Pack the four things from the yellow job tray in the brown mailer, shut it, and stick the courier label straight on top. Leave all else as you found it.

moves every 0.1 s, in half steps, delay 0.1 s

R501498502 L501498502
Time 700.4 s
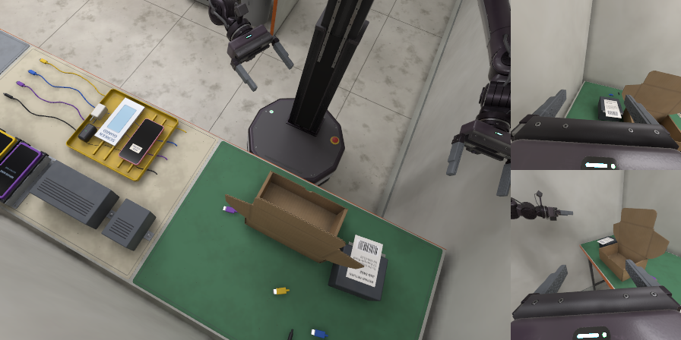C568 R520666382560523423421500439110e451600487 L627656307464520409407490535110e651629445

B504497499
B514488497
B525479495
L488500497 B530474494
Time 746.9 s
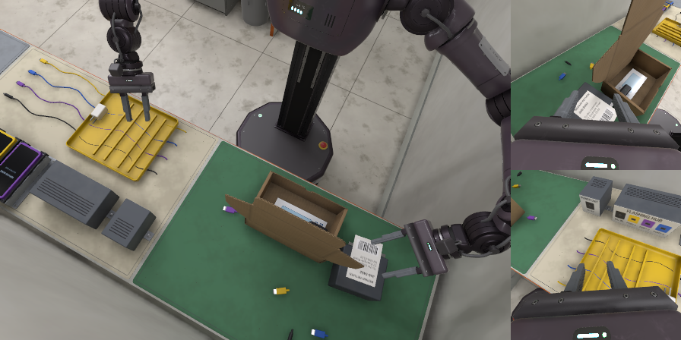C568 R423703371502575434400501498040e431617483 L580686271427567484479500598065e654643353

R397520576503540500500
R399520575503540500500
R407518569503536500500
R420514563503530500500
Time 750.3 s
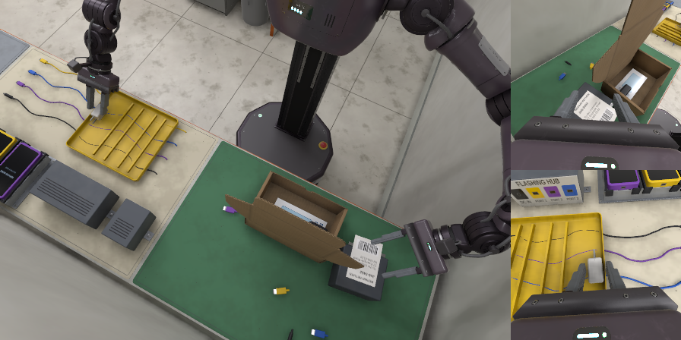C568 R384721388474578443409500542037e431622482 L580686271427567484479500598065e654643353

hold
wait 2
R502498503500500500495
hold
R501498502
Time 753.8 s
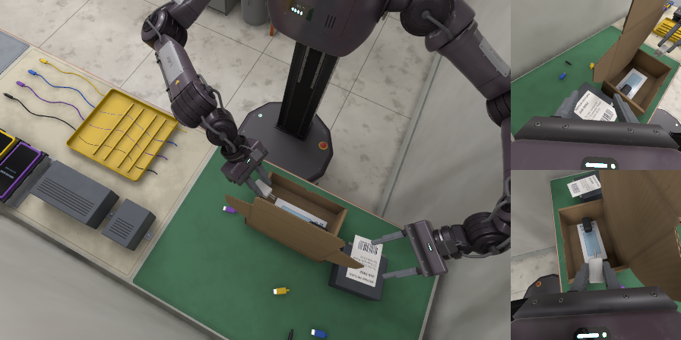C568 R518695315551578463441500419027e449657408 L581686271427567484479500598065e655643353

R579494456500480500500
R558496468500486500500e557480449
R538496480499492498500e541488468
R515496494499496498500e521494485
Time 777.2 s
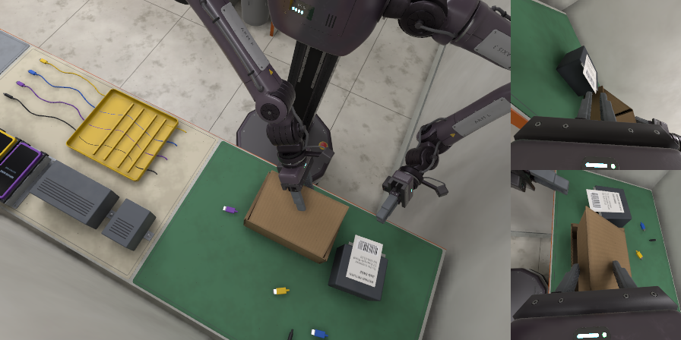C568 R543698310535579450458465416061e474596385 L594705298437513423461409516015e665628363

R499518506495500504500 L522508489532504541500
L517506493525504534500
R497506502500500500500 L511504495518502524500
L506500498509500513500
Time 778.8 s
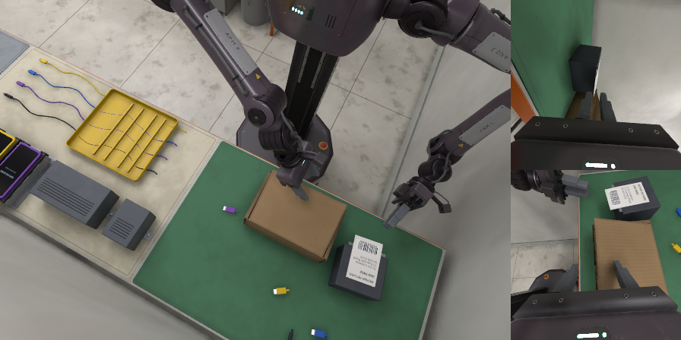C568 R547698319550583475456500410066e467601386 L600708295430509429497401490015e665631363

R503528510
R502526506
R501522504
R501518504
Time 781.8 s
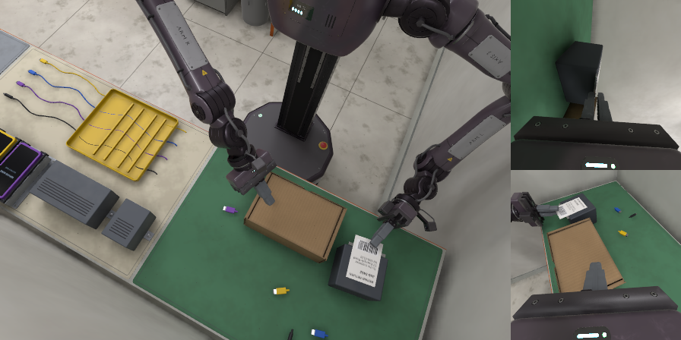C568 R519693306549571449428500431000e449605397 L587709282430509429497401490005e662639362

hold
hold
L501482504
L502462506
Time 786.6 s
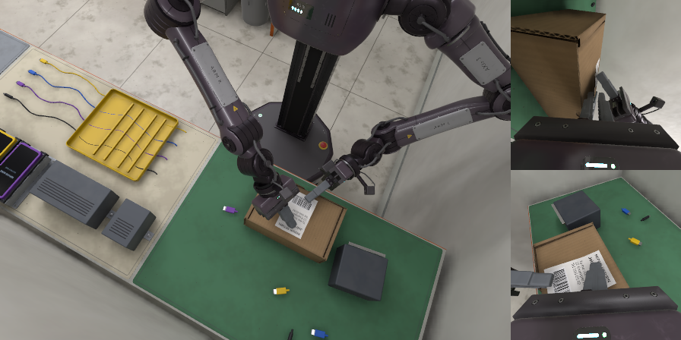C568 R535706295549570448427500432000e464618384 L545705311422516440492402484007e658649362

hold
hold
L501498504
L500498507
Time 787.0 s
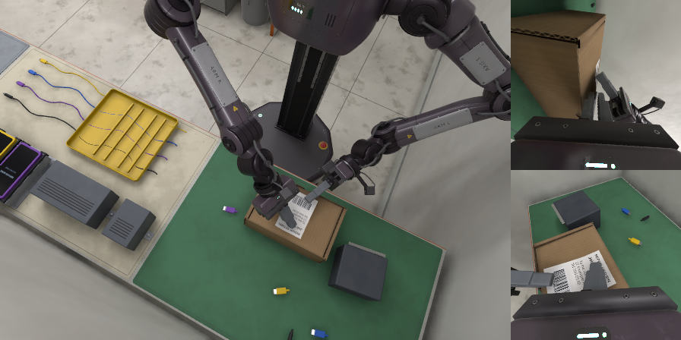C568 R535706295549570448427500432000e464618384 L545705311422516439492402484007e658649362

L502498506
L502500503
L502500503
L504498505
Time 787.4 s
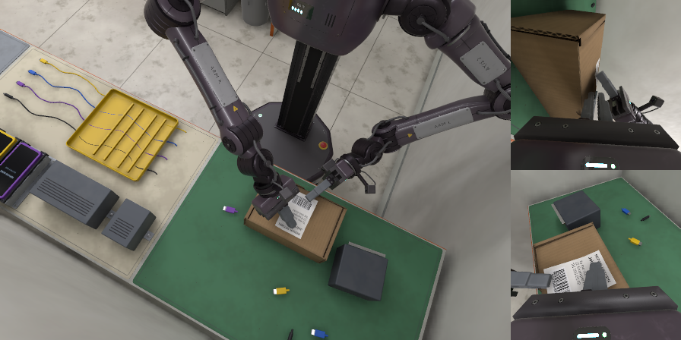C568 R535706295549570448427500432000e464618384 L545705312422516439492402484007e658649362

L513496511
L521494519
L530492525
L538490529
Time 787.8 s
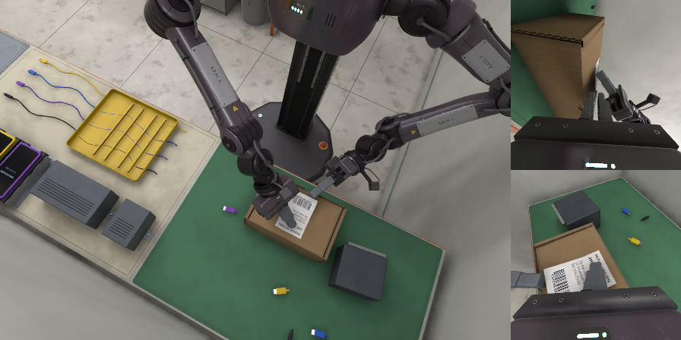C568 R535706295549570448427500432000e464618384 L549704315422516439492402484007e660646362

L551482530
R502508503 L564476528
R505496506 L566472524
R509486516 L562472517
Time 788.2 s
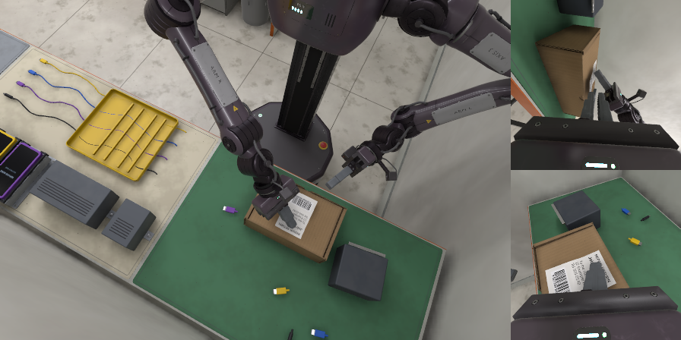C568 R535706295549570448427500432000e464618384 L561700321422516439492402484007e664635363

R517484534 L547478513
R519494548 L529484513
R512510538 L514490509
R504520516
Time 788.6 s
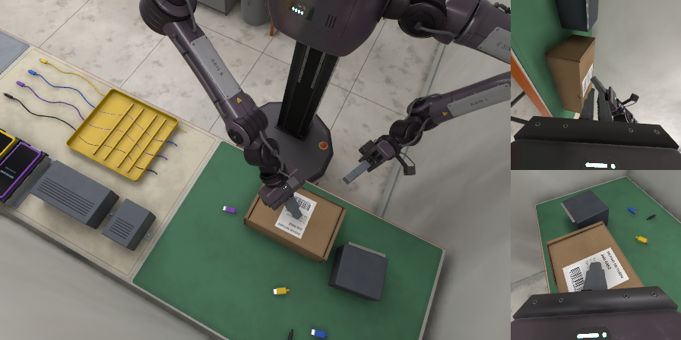C568 R538705300549571449427500431000e462616386 L570696323422516439492402484007e665623363

R501516504
R501506504
R503494508
R507484517
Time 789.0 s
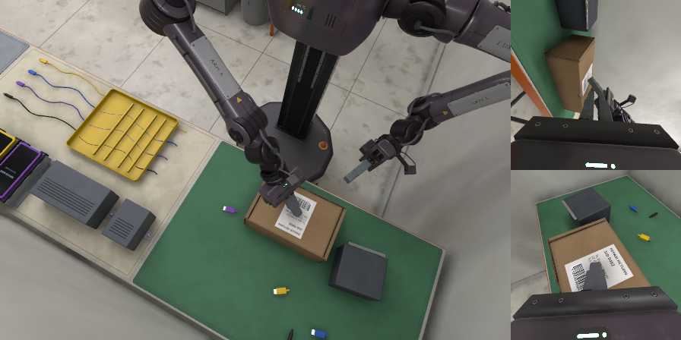C568 R539706302549570448427500432000e462617386 L571695323422516439492402484007e665622363

R516482536
R522494551
R517510537
R507520517
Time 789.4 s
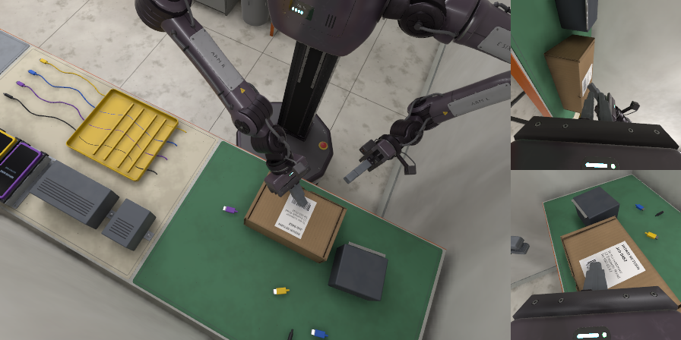C568 R543705310549571449427500431000e460615387 L571695323422516439492402484007e665622363

R501516504
hold
hold
R500490503501500502540 L498498501500500500540
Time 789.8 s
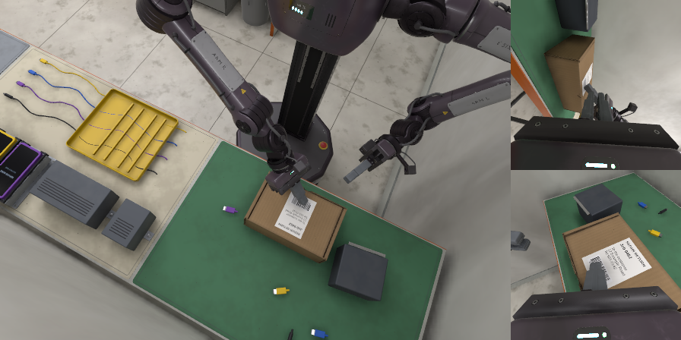C568 R543707311549570448427500431000e460616387 L571695323422516439492402484007e665622363

R495474504501500502540 L498498501500500500540
R477452509497504500540e482464516 L500498503500500500540
R454440521497510500540 L499498506500500500540
R431438530496514498540 L497498507499500498540
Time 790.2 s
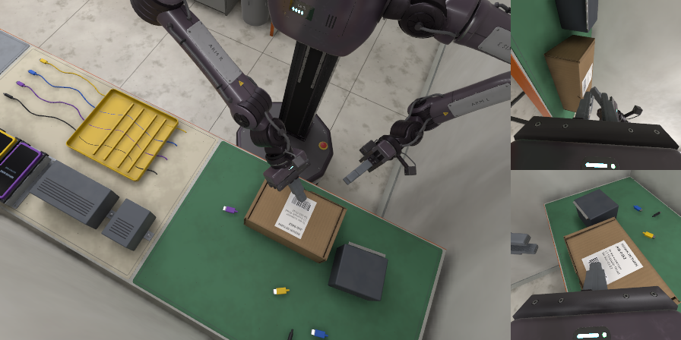C568 R540700312547570447426500433000e458612389 L571696323422516439492402484026e665622363

R414440535498518497540 L498498504499500498540
R408442537498518497540 L498498501500500500533
R411444534496518498540
R420452533497516500531e455470572
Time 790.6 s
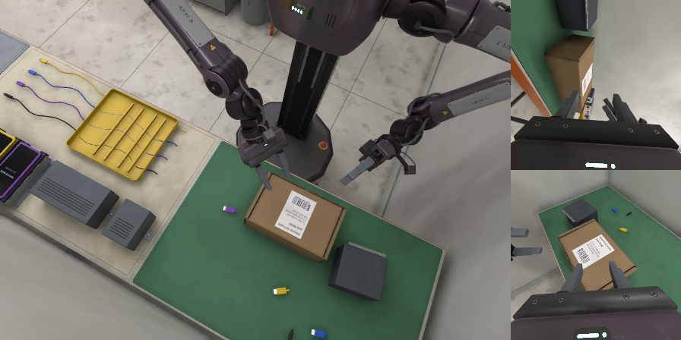C568 R521687319541568440417500444056e444604403 L570695323422516439492402484070e665622363

R432458529499514498500e468476562
R451470521499510498500e476484549
R466480515499506498500e486492532
R483490507500504500500e493498515
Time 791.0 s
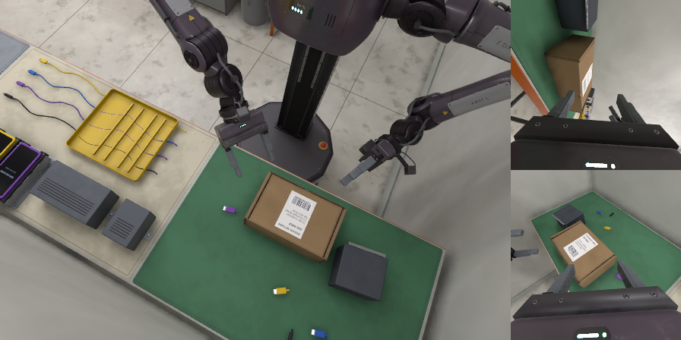C568 R509679324536567435413500451080e436598417 L571695323422516440492402484080e665622363

hold
hold
hold
hold
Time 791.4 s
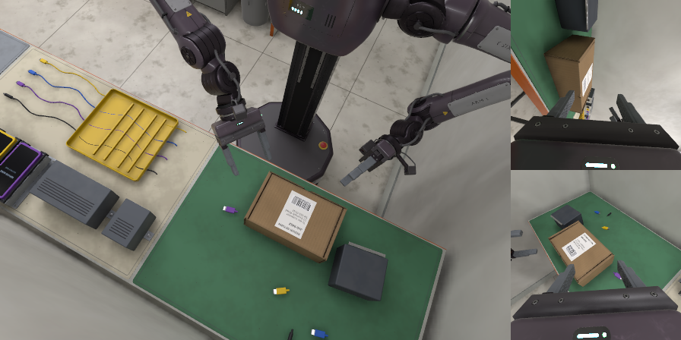C568 R507678325535567435412500453080e435598419 L571695323422516439492402484080e665622363

hold
L499500506
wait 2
L500498503
hold
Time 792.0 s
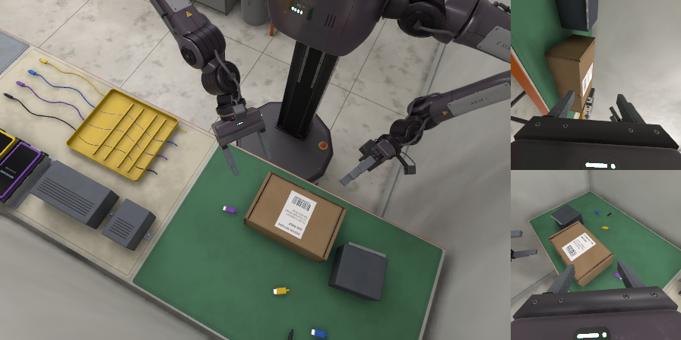C568 R507678325535567435412500453080e435598419 L571696323422516439492402484080e665622363

hold
hold
hold
hold
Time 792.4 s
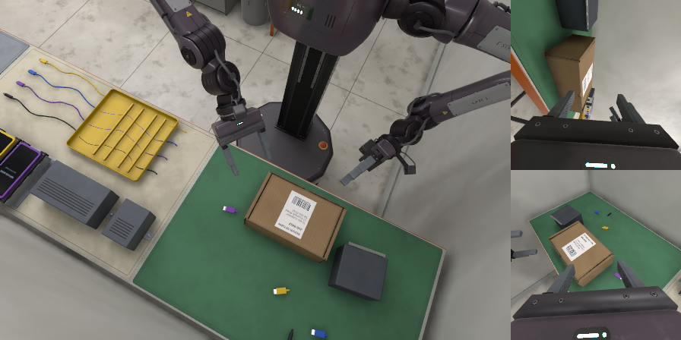C568 R507678325535567435412500453080e435598419 L571696323422516439492402484080e665622363

hold
hold
hold
hold
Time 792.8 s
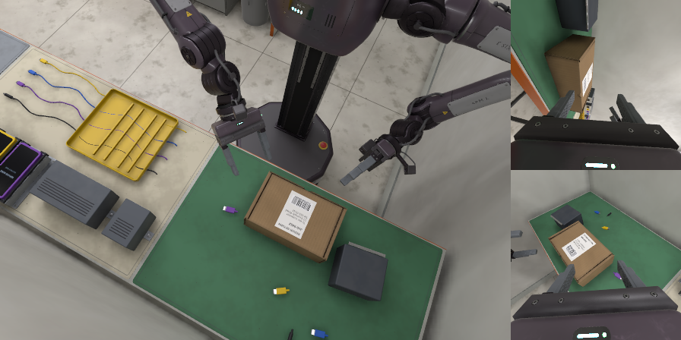C568 R507678325535567435412500453080e435598419 L571696323422516439492402484080e665622363

done
